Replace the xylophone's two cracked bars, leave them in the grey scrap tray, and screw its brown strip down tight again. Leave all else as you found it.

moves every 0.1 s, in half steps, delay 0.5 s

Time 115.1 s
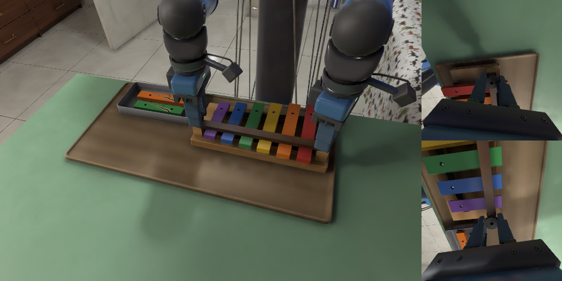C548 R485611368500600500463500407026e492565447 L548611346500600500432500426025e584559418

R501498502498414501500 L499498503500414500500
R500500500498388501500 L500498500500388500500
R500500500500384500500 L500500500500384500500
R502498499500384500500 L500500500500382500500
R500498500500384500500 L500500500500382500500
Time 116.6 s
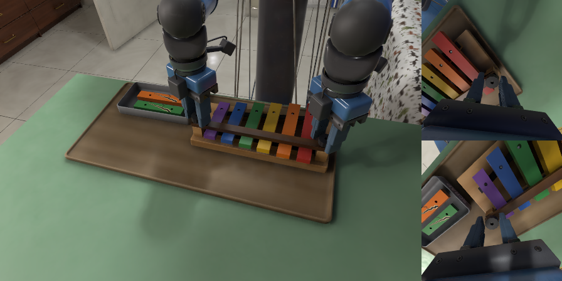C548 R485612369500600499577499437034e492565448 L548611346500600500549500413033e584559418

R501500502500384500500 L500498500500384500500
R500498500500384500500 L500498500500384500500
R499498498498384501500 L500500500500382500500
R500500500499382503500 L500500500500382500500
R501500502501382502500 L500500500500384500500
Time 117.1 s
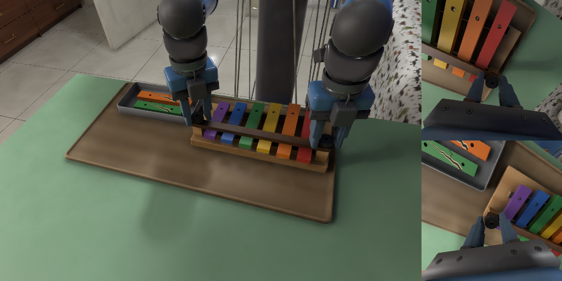C548 R485611368500600500591500542034e492565448 L548611346500600500600500505033e584559418

R500500500500384500500 L500500500500384500500
R500500500500384500500 L500500500500384500500
R500500500498388501484 L500498500500388500485
R500498500498418501500 L501498502500418500500
R501498502500450500500 L501500502500450500500
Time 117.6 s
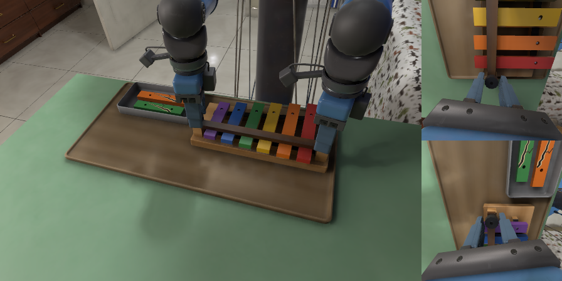C548 R485611369500600499503501600034e492565448 L548611346500600500539500592033e584559418

R500498500500476500500 L500500500500476500500
hold
hold
hold
hold
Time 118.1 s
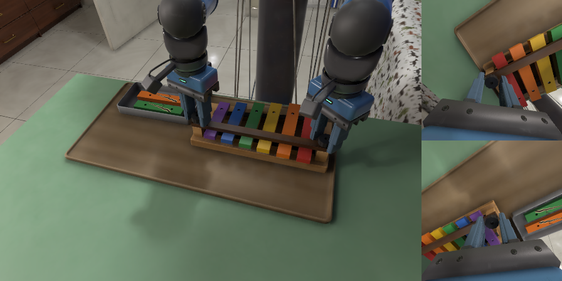C548 R485611369500600499417500556027e492565448 L548611346500600500444500583033e584559418

L500498500501500502490
R501500502500508500500 L500498500501508502500
R501500502500550500500 L500498500500550500500
R501500502500594500500 L500498500500594500500
R501500502502612499500 L500498500501612502500
R501500502502616499500 L500498500500616500500
R500500500500616500500 L500498500498616501500
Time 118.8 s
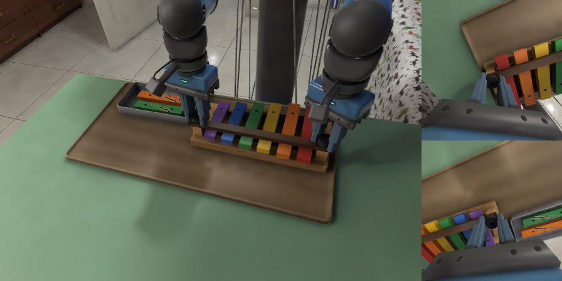C548 R485611369500600500412500547026e492565448 L548611346500600500435500576025e584559418

R501500502500616500500 L500498500501616502500
R501500502499616498500 L500498500500616500500
R500500500499618498500 L500498500500618500500
R500500500499618498500 L501498502500618500500
R501500502501616497500 L501498502500616500500
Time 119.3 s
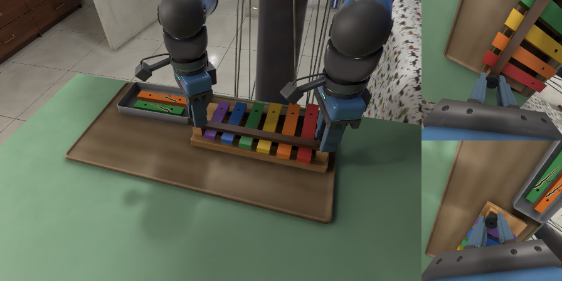C548 R485611369500600500474500596026e492565448 L548611346500600500511500599025e584559418

R501500502501616497500 L498498501500616500500
R501500502502616499500 L498498501500616500500
R501500502501616497500 L498498501500618500500
R501500502499618498500 L498498501500618500500
R501500502499618498500 L498498501500616500500
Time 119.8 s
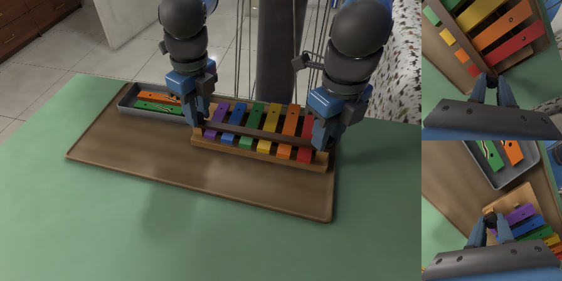C548 R485612368500600499575501566026e492565448 L548612346500600500594500534025e584559418

R501500502501616497500 L498498501500616500500
R503500501501616497500 L498498501500616500500
R503500501499618498500 L498498501500618500500
R503500501499616498500 L498498501500618500500
R503500501499616498500 L498498501501616502500
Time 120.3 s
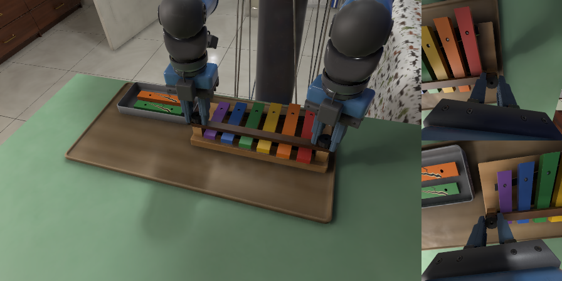C548 R485612368499600500593500462026e492565448 L548612346500600500572500431025e584559418

R503500501499616498500 L499498503501616502500
R503500501499616498500 L499498503500618500500
R502500499499616498500 L499498503500618500500
R502500499499612498510 L498498501500612500510
R502498499499584498507 L498498501500582500508
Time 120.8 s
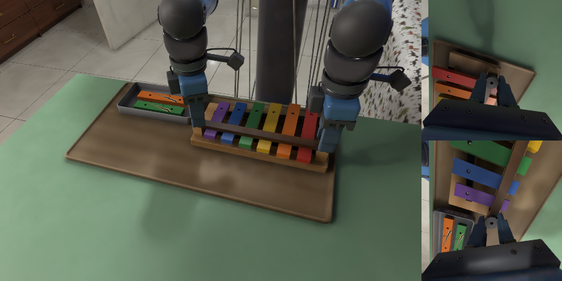C548 R485612369499600500507500400026e492565447 L548612346500600500470500405025e584559418

R502498499499542498500 L498498501501542502500
R502498499500474500500 L499500503500474500500
R500500500500414500500 L501500502500414500500
R500500500500388500500 L501500502500388500500
R500500500498382501500 L502500499500382500500
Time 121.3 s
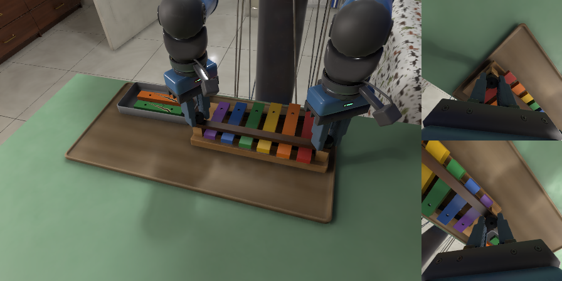C548 R485612369500600500414500448026e492565448 L548612346500600500401500483025e584559418

R500500500498382501500 L500500500500382500500
R500500500500384500500 L500500500500384500500
R500498500500384500500 L500500500500384500500
R500498500500384500500 L500500500503384501500
R500500500500382500500 L500498500501382502500
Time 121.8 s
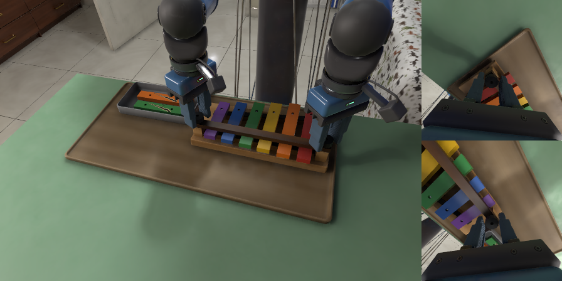C548 R485612369500600500437500422033e492565447 L548612347500600500413500450033e584559418

R500500500500384500500 L500498500500384500500
R498498501501384502500 L501500502502384499500
R498498501499384503500 L501500502502384499500
R501500502500384500500 L500500500500384500500
R501500502500382500500 L500498500500382500500
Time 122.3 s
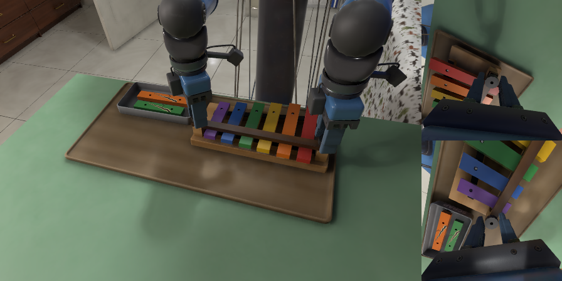C548 R485612369500600499543499409033e492565448 L548612346500600500507500400033e584559418

R500500500500384500500 L500498500500384500500
R500500500500384500500 L500500500500384500500
R500498500498384501500 L500500500500384500500
R500498500498384501500 L500500500500384500500
R500500500501382502500 L500500500500382500500
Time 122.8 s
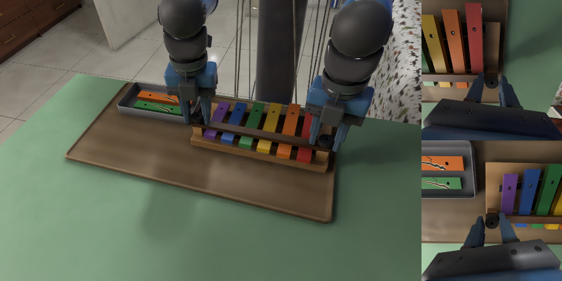C548 R485612369500600500600500498033e492565448 L548612346500600500592500462033e584559418

R500500500501384502500 L500498500500384500500
R500500500500384500500 L500498500500384500500
R501500502500384500500 L500500500500382500500
R500500500498384501500 L499500503500384500500
R500498500498388501485 L501498502500390500485
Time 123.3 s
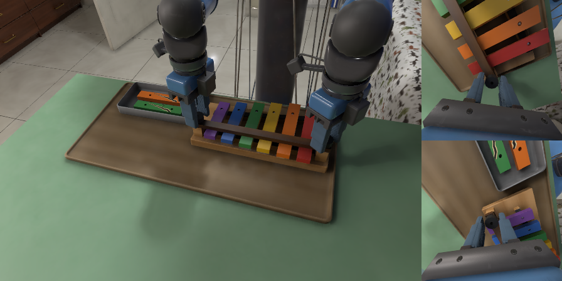C548 R485612369500600499546500589033e492565448 L548612346500600500575500566033e584559418

R500498500500416500500 L500500500500416500500
R500500500500450500500 L500500500500450500500
R500500500500476500500 L500500500500478500500
hold
L498500501500498500500
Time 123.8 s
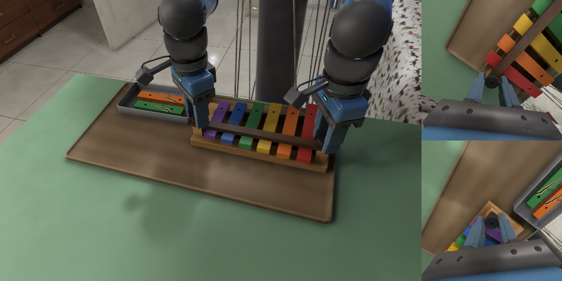C548 R485612369500600500441500581033e492565448 L548612346500600500474500597033e584559418

hold
L498500501500500500490
R501500502500500500490
hold
hold
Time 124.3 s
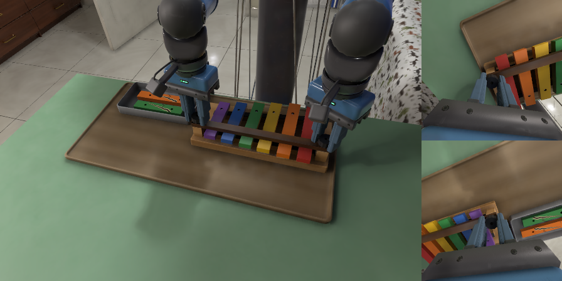C548 R485612369500600500412500547025e492565448 L548612346500600500435500576025e584559418

R501500502500550500500 L500500500500550500500
R500500500500600500500 L500500500500600500500
R500500500499616498500 L500500500498616501500
R500500500499616498500 L498500501498616501500
R500500500499616498500 L498500501500616500500
R500500500499618498500 L498500501500618500500
R502500499499616498500 L498500501498618501500
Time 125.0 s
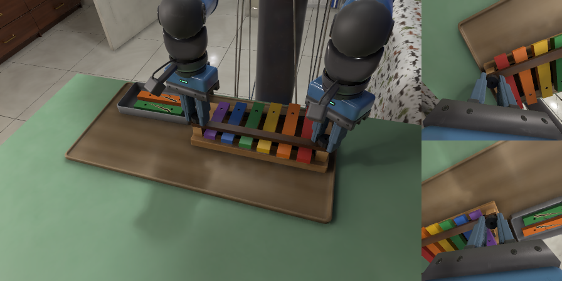C548 R485612369500600500420500560025e492565448 L548612346500600500447500585025e584559418

R502500499499616498500 L500500500498616501500
R502500499499618498500 L500500500500616500500
R502500499499618498500 L498500501500618500500
R500500500499616498500 L498500501498618501500
R500500500499616498500 L498500501498616501500
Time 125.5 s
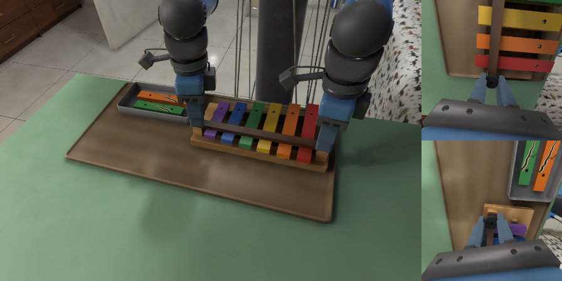C548 R485612369499600500518500598025e492565448 L548612346500600500552500585025e584559418

R500500500499616498500 L498500501500616500500
R502500499499618498500 L498500501500616500500
R502500499499618498500 L498500501500616500500
R502500499497616499500 L500500500500618500500
R500500500497616499500 L498500501500618500500
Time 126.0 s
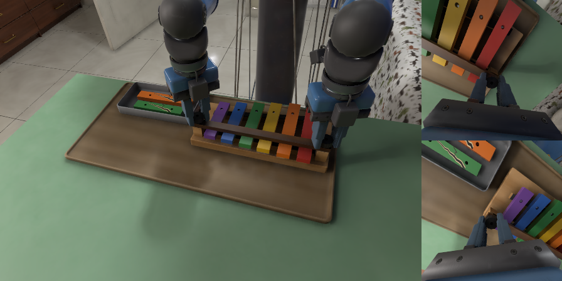C548 R485612369499600500596501528025e492565447 L548612346500600500600500490025e584559418

R500500500499616498500 L498500501500616500500
R500500500499618498500 L498500501500616500500
R500500500499616498500 L498500501500616500500
R500500500499616498500 L498500501498618501500
R500500500499616498500 L498500501498618501500
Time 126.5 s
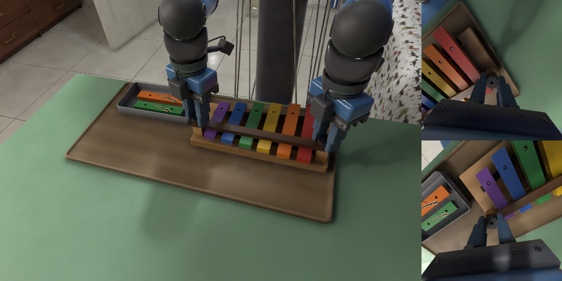C548 R485612369499600500567501426025e492565447 L548612346500600500536500407025e584559418

R500500500499616498500 L498500501500616500500
R500500500500612500510 L498500501500610500510
R500500500500584500508 L498500501500582500508
R500500500499542498500 L498500501500542500500
R500500500498474501500 L498500501500474500500
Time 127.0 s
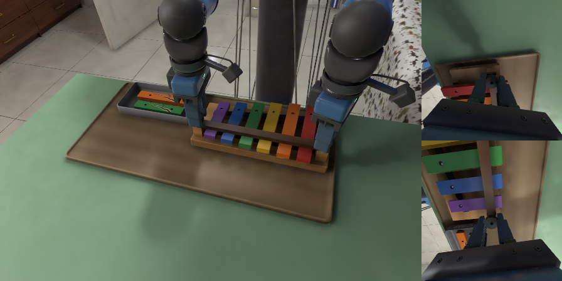C548 R485612369500600500463500407025e492565447 L548612346500600500432500427025e584559418

R500500500498414501500 L500500500500414500500
R501498502500388500500 L502498499500388500500
R500498500500382500500 L502498499500384500500
R500500500500382500500 L500498500500382500500
R500500500500384500500 L500500500500382500500
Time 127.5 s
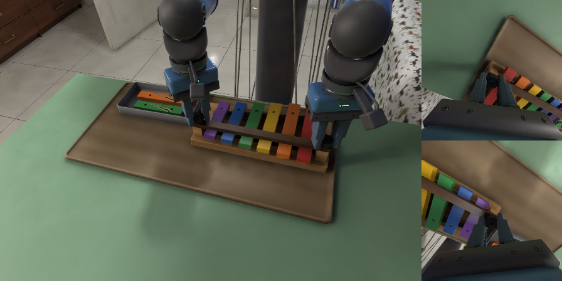C548 R485612369500600500406500465032e492565447 L548612346500600500400500501032e584559418

R500500500500384500500 L501500502500384500500
R500498500498384501500 L501500502500384500500
R500498500498384501500 L500500500500384500500
R501500502501382502500 L500500500500384500500
R500500500501384502500 L500498500500384500500
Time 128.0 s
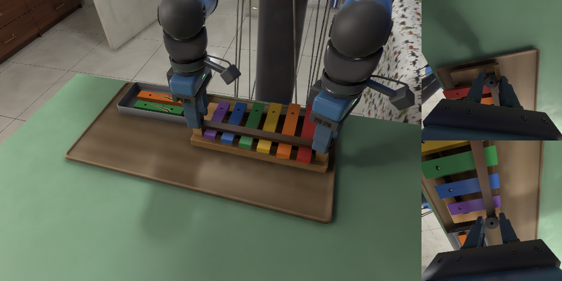C548 R485612369500600500478500403033e492565448 L548612346500600500444500417033e584559418

R500500500500384500500 L500500500501384502500
R500500500500384500500 L500500500501384502500
R500500500500384500500 L501500502502382499500
R500498500500382500500 L501498502502382499500
R500498500498384501500 L500498500500384500500
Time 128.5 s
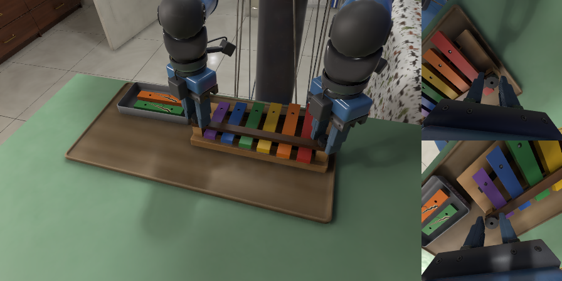C548 R485612369500600500578500437033e492565448 L548612346500600500549500413033e584559418

R500500500498384501500 L500500500500384500500
R501500502501384502500 L500500500500384500500
R500498500501382502500 L500500500500384500500
R500500500500384500500 L500498500500384500500
R500500500500384500500 L500500500500384500500
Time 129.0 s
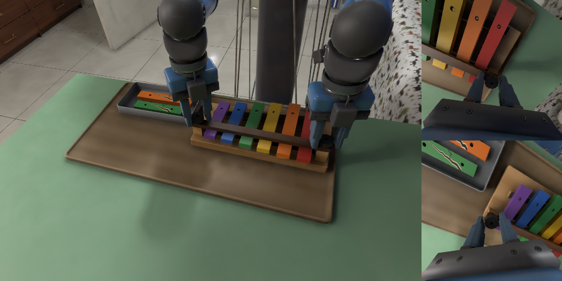C548 R485612369500600500591500542033e492565447 L548612347500600500600500506033e584559418

R501500502498384501500 L500500500500384500500
R501500502498384501500 L500500500500382500500
R500500500500388500485 L500498500500388500485
R500498500500416500500 L500498500500418500500
R500498500500450500500 L500500500500450500500
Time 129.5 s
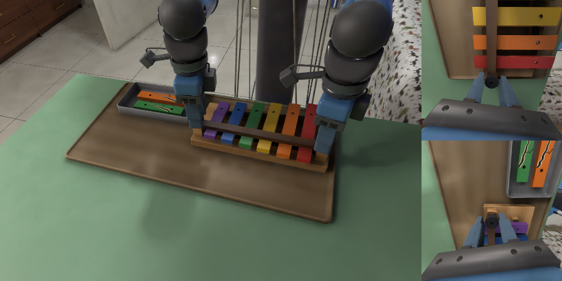C548 R485612368500600500503500600033e492565447 L548612346500600500539500592033e584559418

R500500500500478500500 L498500501500476500500
hold
hold
R500500500500500500500
R500500500500500500490 L498500501500502500490
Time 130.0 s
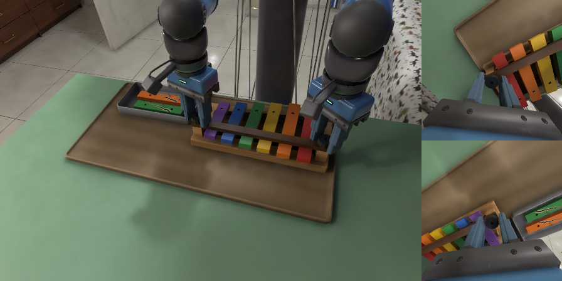C548 R485612369500600500417500556033e492565448 L548612346500600500443500583028e584559418

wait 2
R500500500500550500500 L500500500500550500500
R500500500500600500500 L500500500500600500500
R500500500500614500500 L500500500500616500500
R500500500500616500500 L500500500500616500500
R500500500500616500500 L500500500500616500500
R500500500499616498500 L500500500498616501500
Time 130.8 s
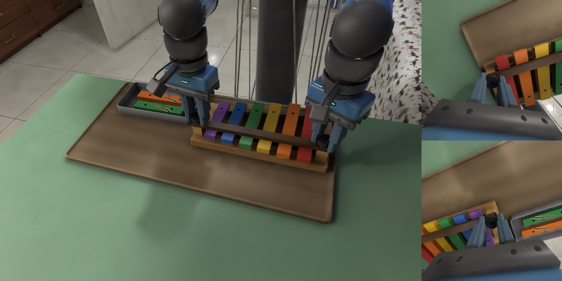C548 R485612369500600500412500547026e492565448 L548612346500600500435500576026e584559418

R500500500499616498500 L500500500498616501500
R500500500499616498500 L500500500498616501500
R500500500500616500500 L500500500498616501500
R500500500500618500500 L498500501498616501500
R501500502499616498500 L498500501498616501500
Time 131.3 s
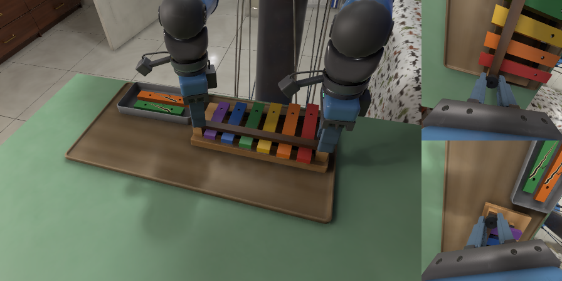C548 R485612369500600500496500600026e492565448 L548612346500600500533500595026e584559418

R501500502499616498500 L498500501500618500500
R501500502501616497500 L498500501500618500500
R501500502501616497500 L498500501500616500500
R501500502501618497500 L498500501500616500500
R501500502501616497500 L498500501500616500500
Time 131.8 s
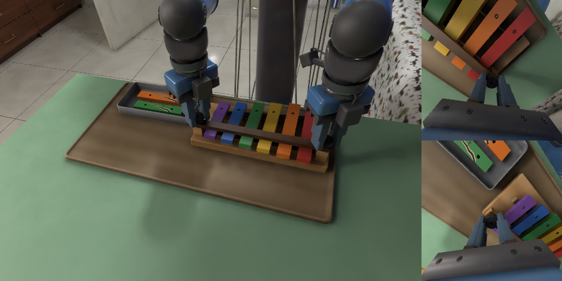C548 R485612368500600500588501548026e492565448 L548612346500600500599500513026e584559418

R503500501499616498500 L498500501500618500500
R503500501499616498500 L498500501500616500500
R503500501499606498500 L498500501500606500500
R502500499499596498500 L498500501501596502500
R500500500499584498500 L501500502500584500500
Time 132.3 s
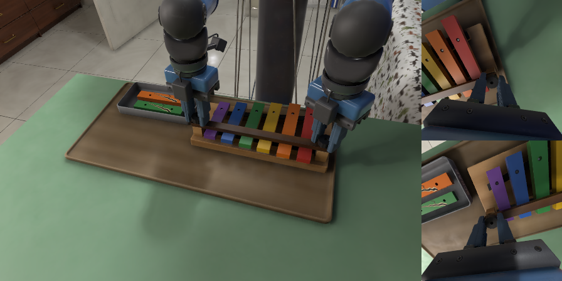C548 R485612368499600500582500442026e492565448 L548612346500600500556500417026e584559418

R500500500499574498500 L500500500500574500500
R500500500500562500500 L500500500500562500500
R500500500500550500500 L500500500500550500500
R500500500500530500500 L501500502500530500500
hold
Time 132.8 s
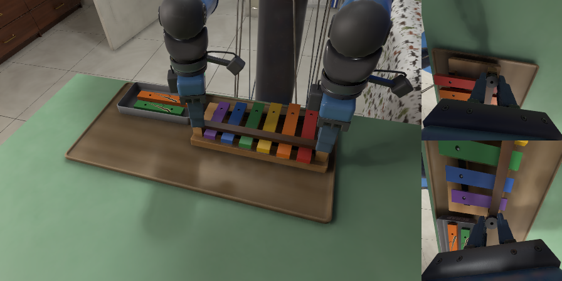C548 R485612369500600500494500400026e492565448 L548612346500600500458500409025e584559418

hold
hold
L500500500
R500500500500516500500 L500500500500516500500
R500500500500544500500 L500500500500544500500
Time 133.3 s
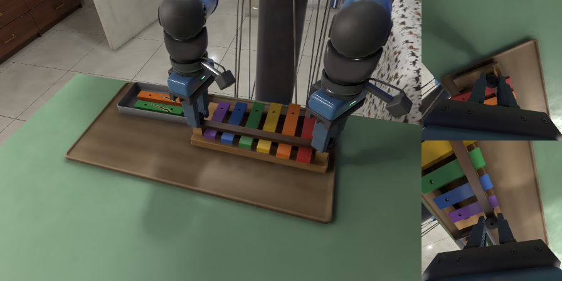C548 R485612369500600500447500415026e492565448 L548612346500600500420500440026e584559418

R500500500500548500500 L500500500500548500500
R500500500500526500500 L500500500500526500500
R497500499500510500500 L501500502500510500500
hold
hold
R500500500500500500500
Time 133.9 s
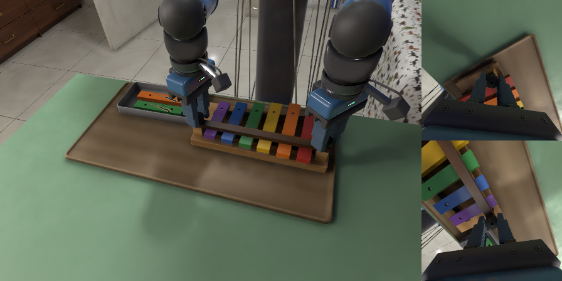C548 R485612369500600500434500425026e492565448 L548612346500600500411500454026e584559418

hold
hold
hold
hold
hold
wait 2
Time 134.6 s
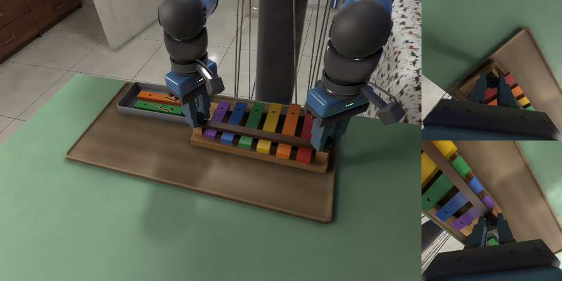C548 R485612369500600500427500432026e492565448 L548612346500600500407500464025e584559418

R500500500500500500511 L501500502500502500511
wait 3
L500498500500500500500
hold
R500496500 L499496498
R500484500500502500500 L500490500
R501472502496504497500 L501480502497502499500
R508462511485508488500 L504470507489506497500
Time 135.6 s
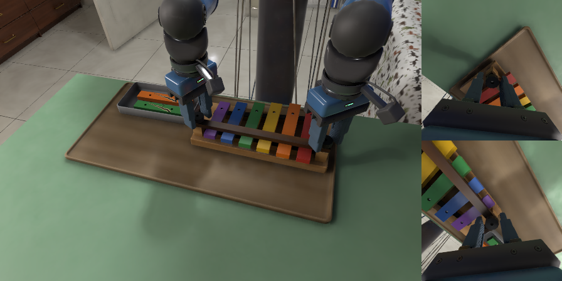C548 R485612369500600500427500432037e492565448 L548612347500600500407500464036e584559418

R514458522472514476500 L506464512480510492500
R518450531461520469500 L511460521468516490500
R523444535455524465524 L514456527458522488524
R522446534455522470500 L515454528451524489500
R518454527457520475500 L515454524450524490500
R514468518470514482500 L513458520458522493500
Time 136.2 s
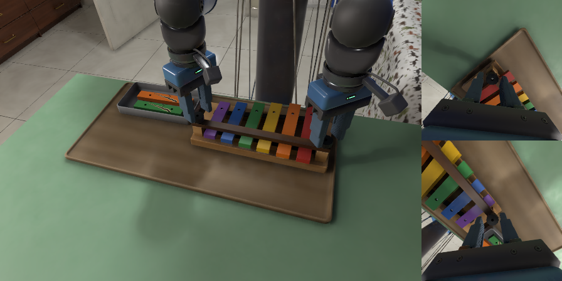C548 R486607369504600495424500435037e492566450 L548608347501600496406500466036e584560420

R507482510483508489500 L508466516466518495500
R503492501 L505480509476512497500
R500500500497502499500 L501490506486506498500
hold
R500500500
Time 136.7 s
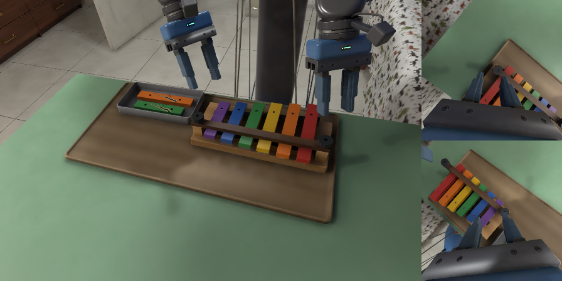C548 R491593378525585454413499451052e497566478 L552596353506590457401499486043e593566441

hold
hold
L502500499500502500500
hold
hold
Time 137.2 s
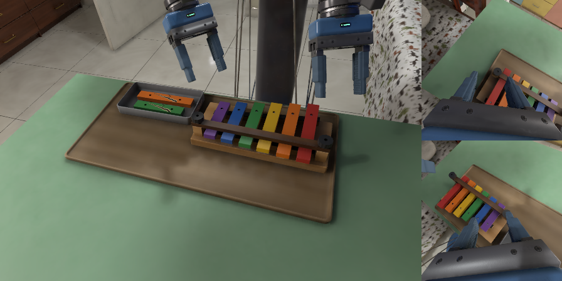C548 R492591379527579446411500455061e500565484 L553590356502580440400500496060e600567451

hold
hold
hold
hold
hold
hold
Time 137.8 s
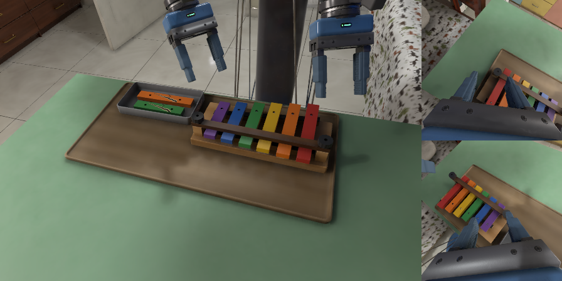C548 R492591379527580446411500455061e499565484 L553590356502580440400500496060e600567451

hold
hold
hold
hold
hold
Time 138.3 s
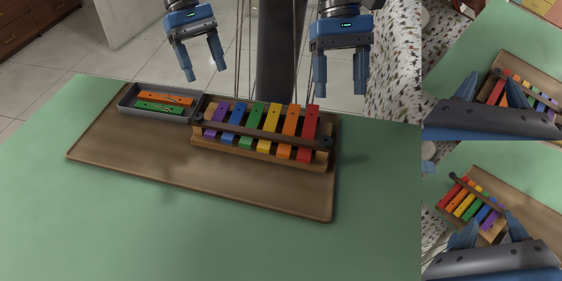C548 R492591379527580446411500455061e499565484 L553590356502580440400500497060e600567451

done
